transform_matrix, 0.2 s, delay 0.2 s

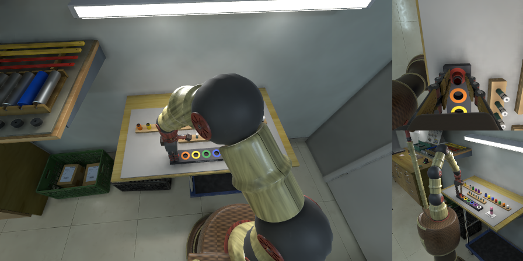R 424 320 58, 0 0 -100, 99 12 0, 35. Camera 47 198 860, 55 1 -83, 3 -100 0
matrix: -0.120 0.993 -0.004 0.424 0.993 0.120 -0.001 0.320 -0.001 -0.004 -1.000 0.058; gripper: 0.035

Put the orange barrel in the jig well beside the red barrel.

matrix: -0.120 0.993 -0.002 0.440 0.993 0.120 0.000 0.340 0.001 -0.002 -1.000 0.120
